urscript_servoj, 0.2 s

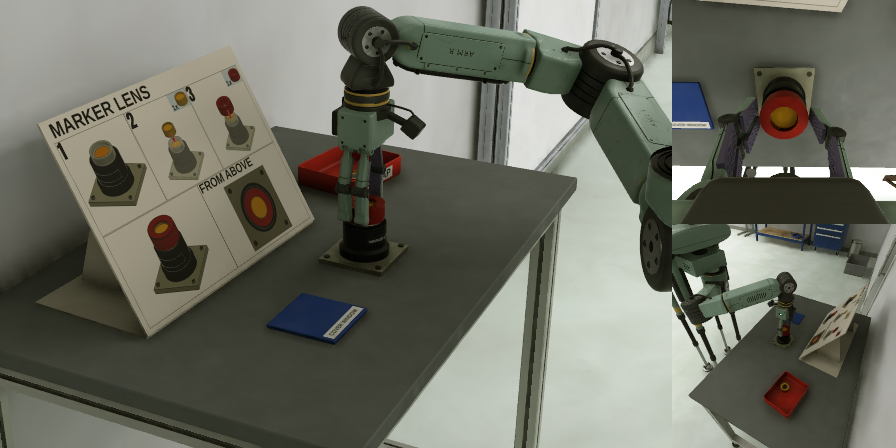R joints 53 105 -74 102 -72 102 -136, 700 0 87, 0 0 -100, 14 -99 0, 65. Torso joints 608. Camera -95 1256 727, 51 -76 -41, -83 -56 0
servoj([0.9302, 1.8248, -1.2897, 1.7737, -1.2564, 1.7812, -2.3699])
rq_move(116)
set_torso([0.608])

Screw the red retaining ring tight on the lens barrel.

servoj([0.9319, 1.8416, -1.3006, 1.7743, -1.2495, 1.7704, -2.6517])
rq_move(201)
set_torso([0.607])
